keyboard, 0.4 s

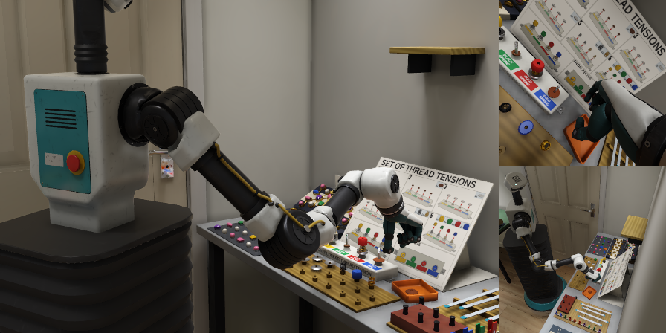R 362 530 1486, 1 100 0, 71 -1 71, 22, tips 16 21 106, 17 73 108, 7 44 74, -10 41 66, -21 39 59. Base. Camera 617, 0 20 98, 100 1 0

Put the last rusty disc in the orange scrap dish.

> a24 f1 w53
